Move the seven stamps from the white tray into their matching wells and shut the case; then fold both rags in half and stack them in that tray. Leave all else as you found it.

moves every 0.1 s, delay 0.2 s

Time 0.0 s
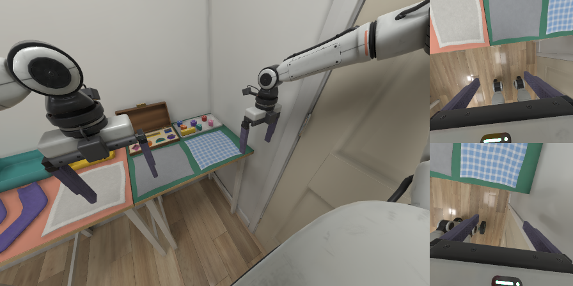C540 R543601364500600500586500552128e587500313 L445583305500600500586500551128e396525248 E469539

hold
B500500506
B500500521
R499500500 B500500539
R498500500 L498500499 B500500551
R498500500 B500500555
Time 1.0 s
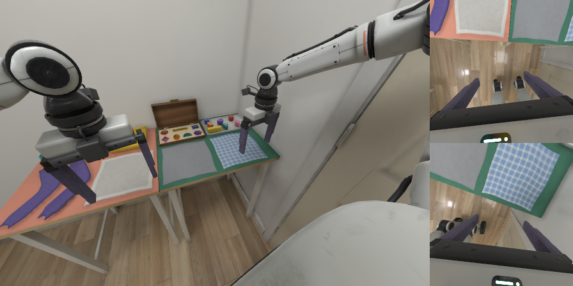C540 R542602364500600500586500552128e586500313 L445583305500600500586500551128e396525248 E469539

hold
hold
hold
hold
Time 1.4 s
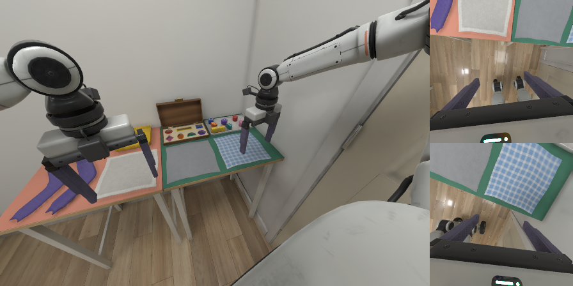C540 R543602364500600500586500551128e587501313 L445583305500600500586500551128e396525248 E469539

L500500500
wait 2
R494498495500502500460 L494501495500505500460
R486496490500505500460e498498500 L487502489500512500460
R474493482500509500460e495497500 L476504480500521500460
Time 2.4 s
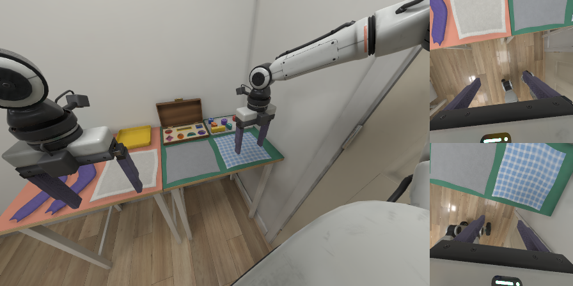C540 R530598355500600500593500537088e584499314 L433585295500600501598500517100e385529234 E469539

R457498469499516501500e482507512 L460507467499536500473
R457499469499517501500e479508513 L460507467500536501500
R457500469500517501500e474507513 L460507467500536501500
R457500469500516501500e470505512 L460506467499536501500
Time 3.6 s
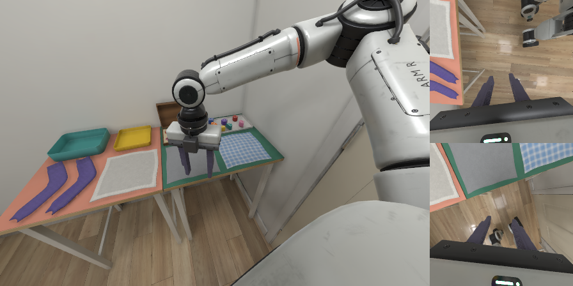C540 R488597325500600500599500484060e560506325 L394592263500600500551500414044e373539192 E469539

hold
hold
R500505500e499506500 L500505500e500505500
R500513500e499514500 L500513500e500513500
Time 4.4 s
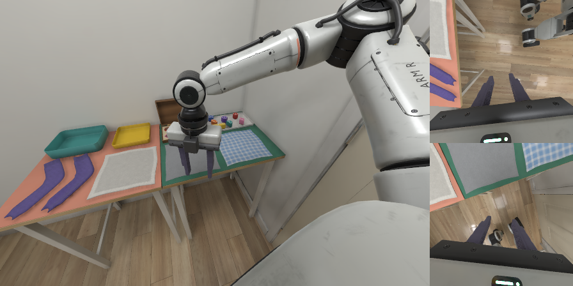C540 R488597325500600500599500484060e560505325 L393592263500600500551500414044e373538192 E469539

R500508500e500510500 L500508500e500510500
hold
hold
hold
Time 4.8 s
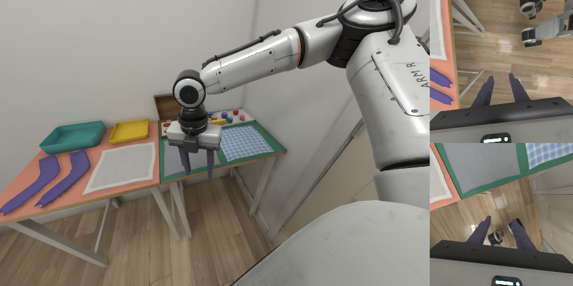C540 R488596325500600500599500484060e560506325 L393591263500600500551500414044e373539192 E469539

L500501500
hold
B505500501
B515500504
B528500509
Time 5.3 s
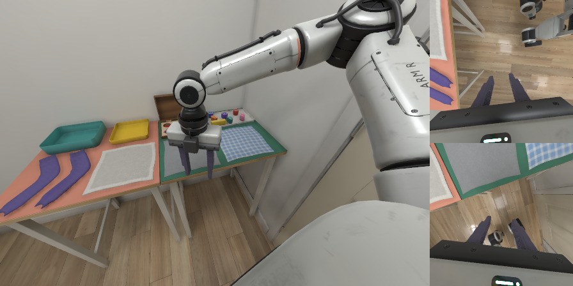C540 R488597325500600500599500484060e560506325 L393592263500600500551500414044e373539193 E469539

B540500512
B549501515
B556501517
B561501519
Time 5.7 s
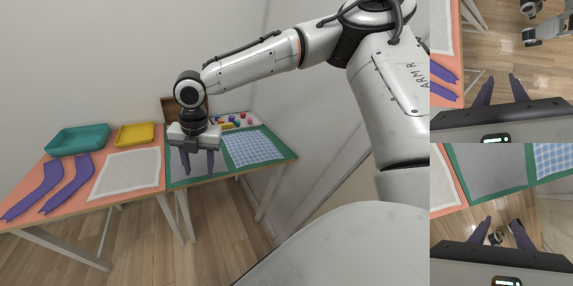C540 R488597325500600500599501484060e560506325 L393592263500600500551500414044e373539193 E469539

B564501519
B563501519
B560501519
B555501517
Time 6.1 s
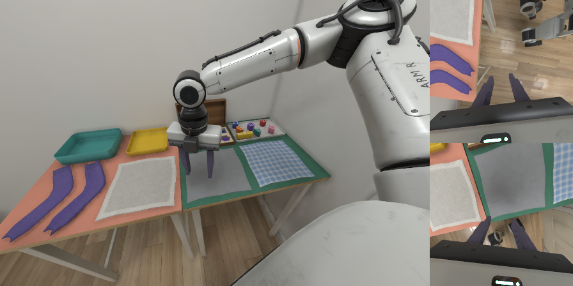C540 R488597325500600500599500484060e560506325 L393592263500600500551500414044e373539192 E469539

B547501514
B537501511
B526500508
B513500505
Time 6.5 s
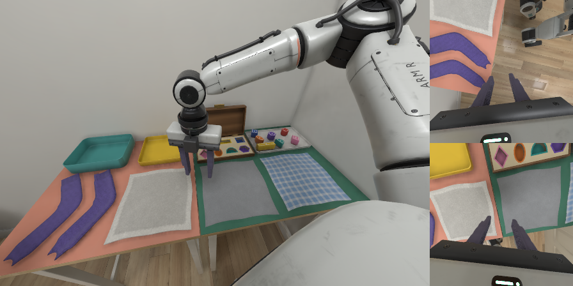C540 R488597325500600500599500484060e560506324 L394592263500600500551500414044e373539192 E469540

B507500506
B511500515
B519500525
R498501502 B519501524
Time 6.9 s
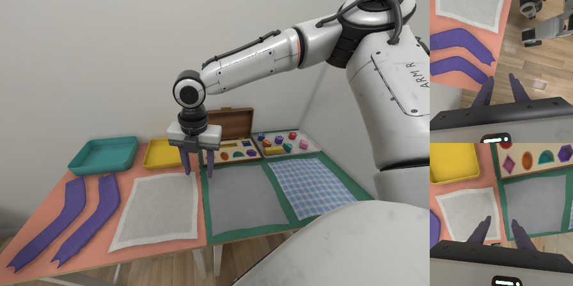C540 R488597325500600500599500484060e560507325 L393592263500600500551500414044e373539193 E469539

B510500512
hold
hold
hold
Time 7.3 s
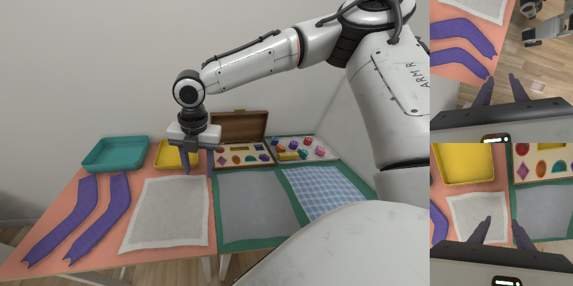C540 R488597325500600500599500484060e560506325 L393592263500600500551500414044e373539193 E469540

hold
hold
R502500501500500500494
R507501504500499500500
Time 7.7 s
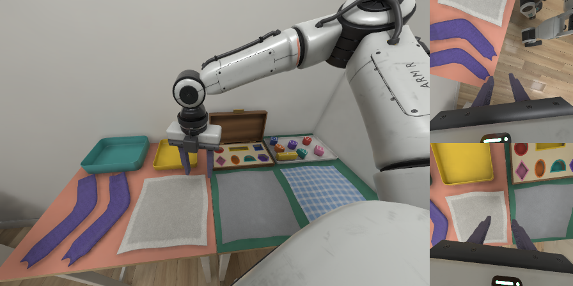C540 R488597325500600500599500484060e560506325 L393592263500600500551500414044e373539193 E469539

R516503509500498500500
R531505518500496500500
R543507526500494500500
R550508530500493500500e548517495
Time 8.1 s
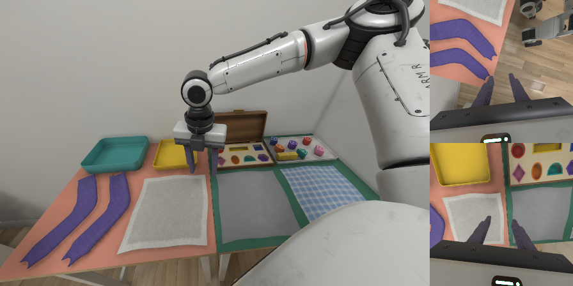C540 R495598329500600500599501488060e568508325 L393592263500600500551500414044e373539193 E469539

R553508531500492499500e546515491
R553508532500493499500e541513488
R553508532500493499500e538514486
R553508531501493499500e536518486
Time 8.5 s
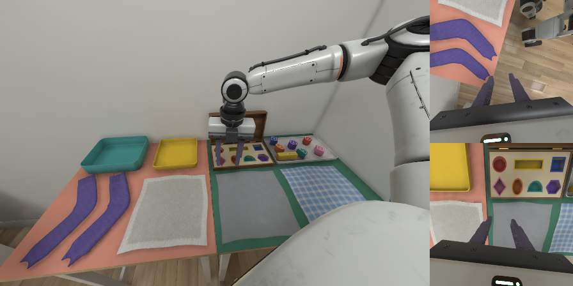C540 R518601343499600500600501499054e588515321 L393592263500600500551500414044e373539192 E469539

R553508532501493499500e533521486
R553508532500492499500e527521487
R553508532500492499500
R553507532501493499500
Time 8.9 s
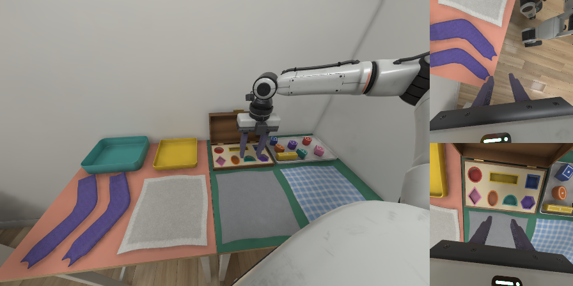C540 R541605356499600499599501510054e603524314 L393592263500600500551500414044e373539192 E469539

R553507532501493499500
R553508533501493499500
R553508533501493499500
R553508533501493499500
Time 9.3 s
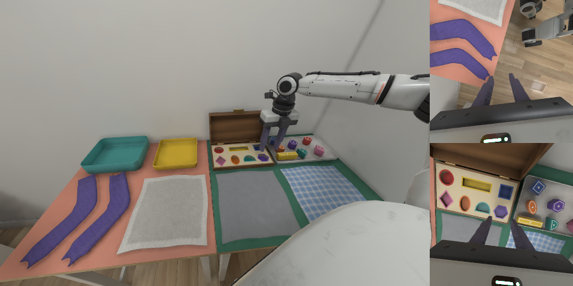C540 R564608370499600500598501521054e609530310 L393592263500600500551500414044e373539193 E469539

R552507533501492499500
R551507532500493499500
R548507530501494499500
R536504524501495499500e484497513
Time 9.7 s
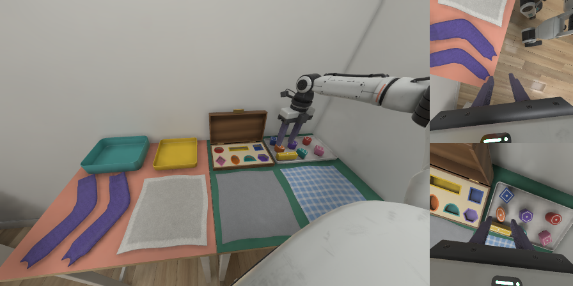C540 R587612383499600499595502532054e607531312 L393592263500600500551500414044e373539193 E469539

R522502516501496499500e485495512
R510500510e491496506
hold
hold
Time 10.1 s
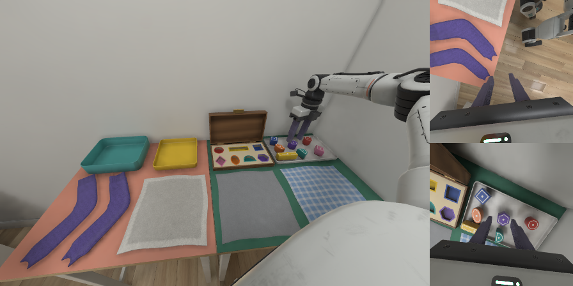C540 R599614390499600499593501537054e602530317 L393592263500600500551500414044e373539192 E469539

hold
hold
hold
R501506500
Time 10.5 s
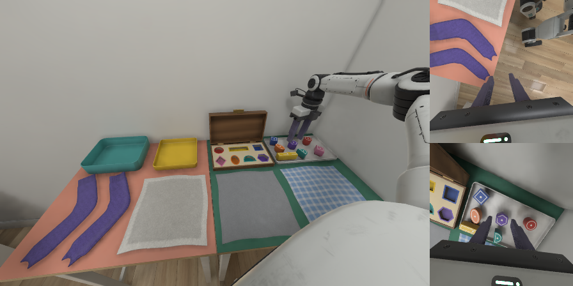C540 R599614390500600500593500537054e602530317 L393592263500600500551500414044e373539193 E469539

R502512500500499499500
R501516500
R500516500e495500503
R500512500
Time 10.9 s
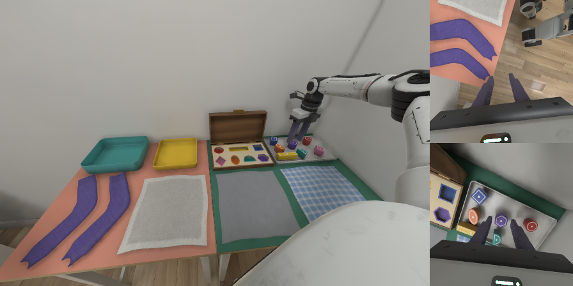C540 R599618390501600500593500538054e601531317 L393592263500600500551500414044e373539192 E469539

R500506500501500500460
R499502500500500500460
R500500500500500500460
hold
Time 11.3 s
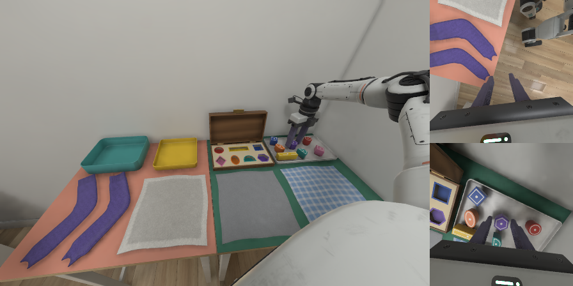C540 R599621390501600500593499538054e600531318 L393592263500600500551500414044e373539193 E469539

R500500500500500500460
R500500500500500500490
R500498500500500500490
R500490500500500500490
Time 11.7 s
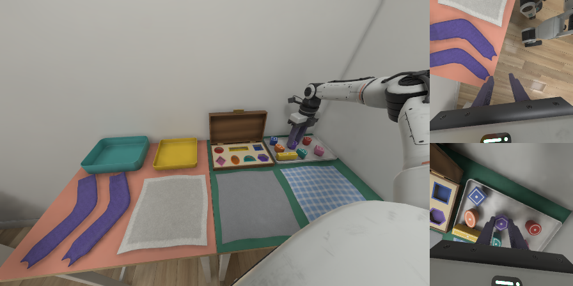C540 R599621390501600500593499538037e600531318 L393592263500600500551500414044e373539193 E469539

R500479500
R498471499
R494470496
R482480490500497500500
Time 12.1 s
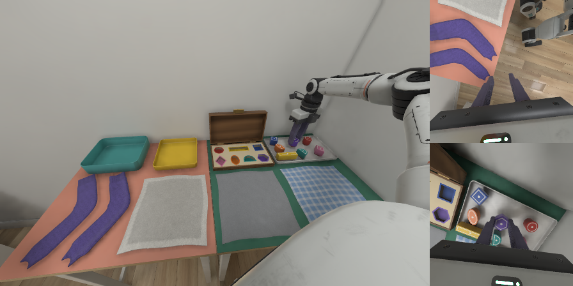C540 R599613390501600500593499538037e602529317 L393592263500600500551500414044e373539193 E469539

R469491483500495500500
R456497477499493500500
R448499474499492501500
R445500472500491501500
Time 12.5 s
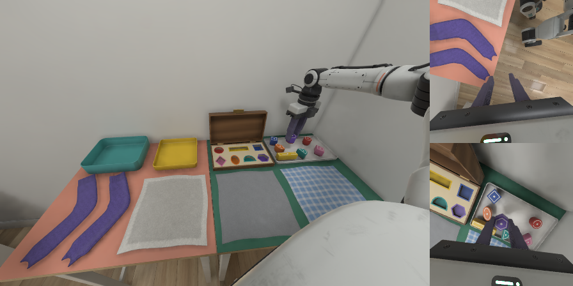C540 R586608383501600501590499544037e606525312 L393592263500600500551500414044e373539193 E469539

R446501472500491501500
R453502475499492501500
R461506480499494501500
R475513487
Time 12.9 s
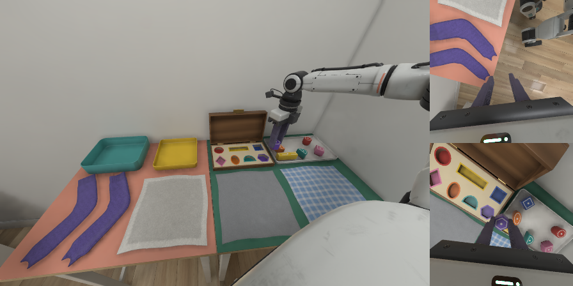C540 R564608372501600501583499555037e605522312 L393592263500600500551500414044e373539193 E469539

R488518494500498501500
R497516499
R500510500
R500504500
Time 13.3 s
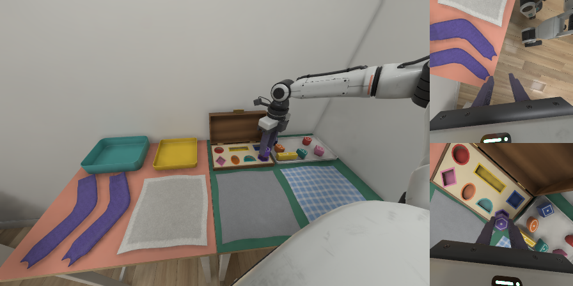C540 R557614368500600500581500558037e602522314 L393592263500600500551500414044e373539193 E469539

hold
hold
R501501501
R501502502
R500505501
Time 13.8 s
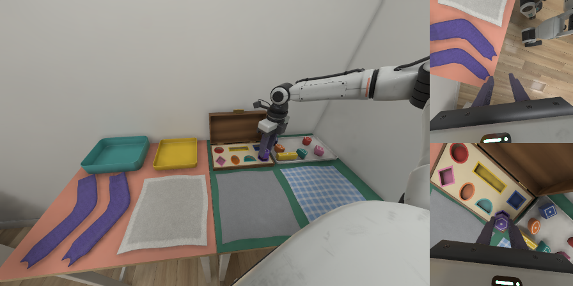C540 R557616368500600501581500558037e602522314 L393592263500600500551500414044e373539193 E469539

R500507500
R501509500
R500509500
R500507500
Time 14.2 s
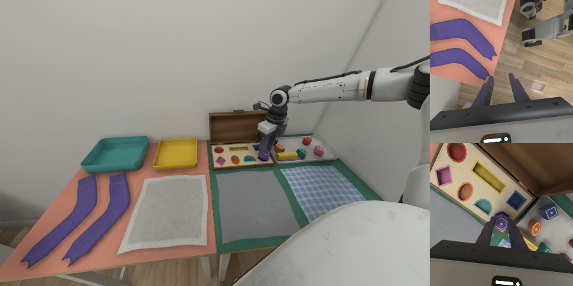C540 R557619369500600500581500558037e602523315 L393592263500600500551500414044e373539193 E469539

R500504500
hold
hold
hold
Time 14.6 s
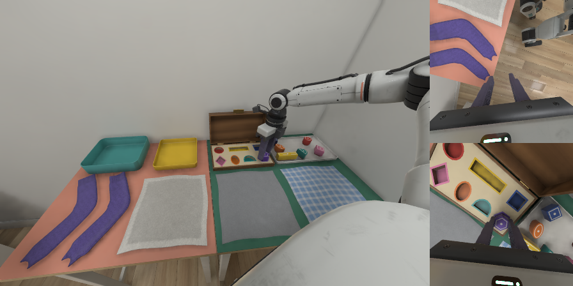C540 R557621369500600501581500558037e601524315 L393592263500600500551500414044e373539193 E469539

R500500500500500500510
hold
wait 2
R500495500
R500487500
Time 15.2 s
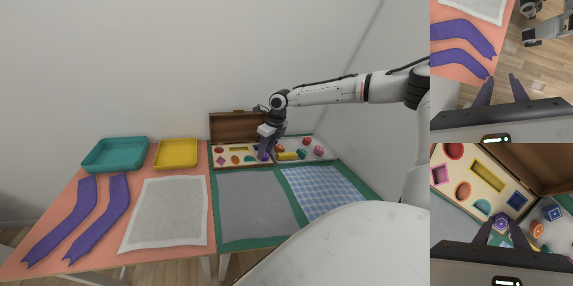C540 R557621369500600501581500558047e601524315 L393592263500600500551500414044e373539193 E469539

R502483501
R506484504
R517490510
R531496518499499500500
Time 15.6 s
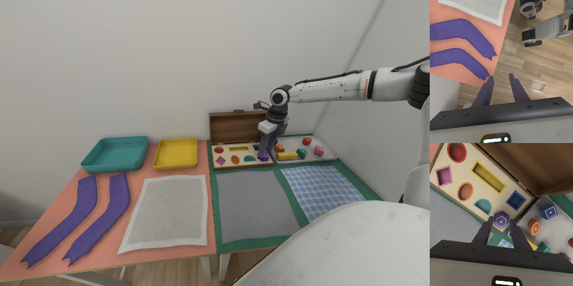C540 R557616369500600501581500558047e602523314 L393592263500600500551500414044e373539193 E469539

R540501524
R543502525
R535501521
R521500513
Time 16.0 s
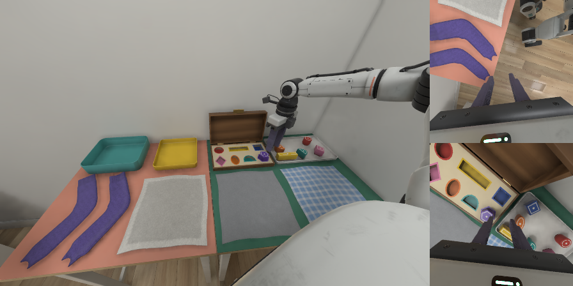C540 R571614377499600499581501559047e604525313 L393592263500600500551500414044e373539192 E469539

R510500506
R503500502
hold
hold
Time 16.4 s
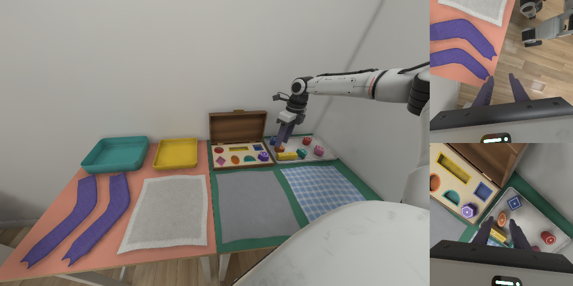C540 R580614382500600500581501559047e604526314 L393592263500600500551500414044e373539192 E469539

R500505500
R500511501501499499500
R500516501
R499516500500500500500
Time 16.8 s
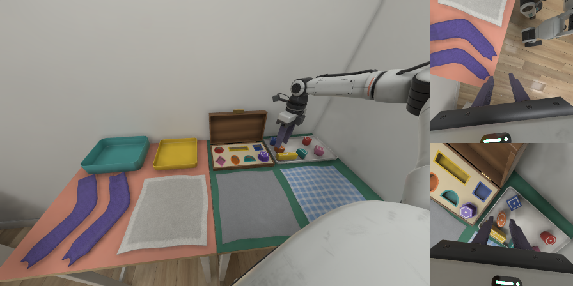C540 R580616382500600500580500559047e603526315 L393592263500600500551500414044e373539193 E469539

R500512500
R500506500500500500460
R500502500500500500460
R500500500500500500460
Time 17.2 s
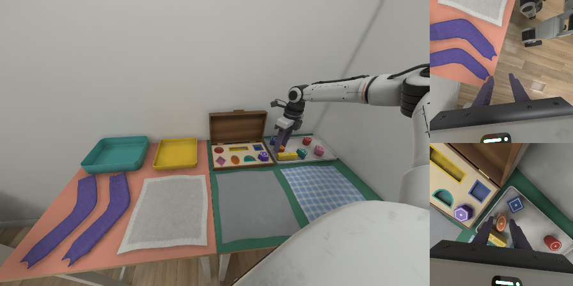C540 R580621382501600500580500560047e603527316 L393592263500600500551500414044e373539193 E469539

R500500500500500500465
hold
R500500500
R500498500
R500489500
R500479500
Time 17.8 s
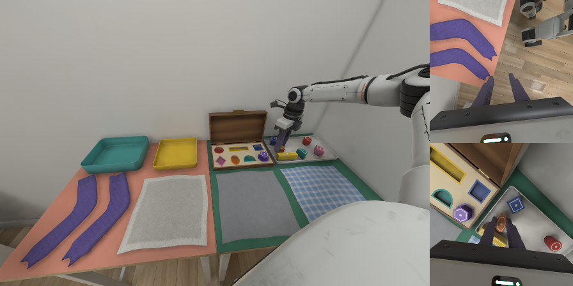C540 R580621382501600500580500560029e602528316 L393592263500600500551500414044e373539193 E469539

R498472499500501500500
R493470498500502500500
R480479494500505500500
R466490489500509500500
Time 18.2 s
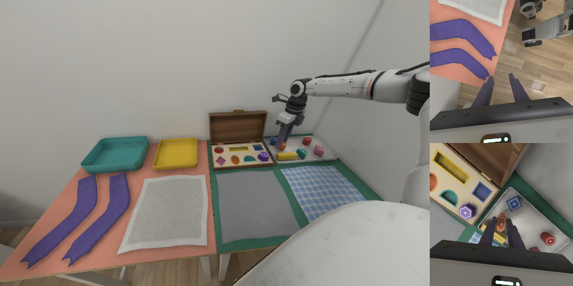C540 R579612382500600500581499559030e604525313 L393592263500600500551500414044e373539193 E469539

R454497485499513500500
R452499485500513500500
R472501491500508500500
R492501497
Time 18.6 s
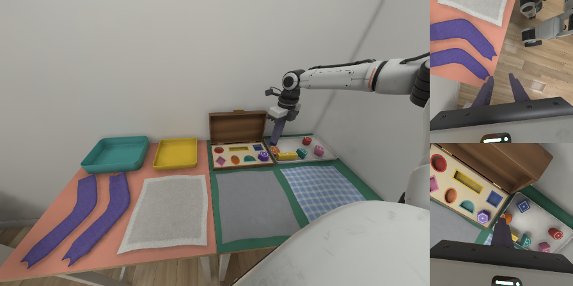C540 R563608377501600500589499546000e599519316 L393592263500600500551500414044e373539193 E469539

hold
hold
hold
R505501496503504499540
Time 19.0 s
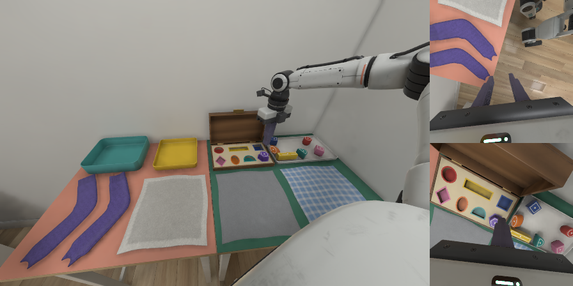C540 R558608376501600500591499542000e598519316 L393592263500600500551500414044e373539193 E469539

R511503492506510498540
R517504495510515498540
R520505503513519499540
R521506513516522500540
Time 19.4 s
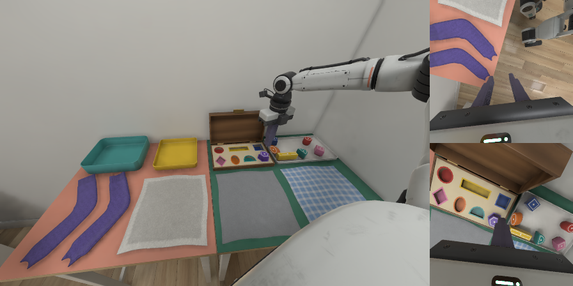C540 R562609374503600506595495532000e605520311 L393592263500600500551500414044e373539193 E469539

R522506522517524500521
R521505531517524502500
R520504538517522503500
R516504541514518503500
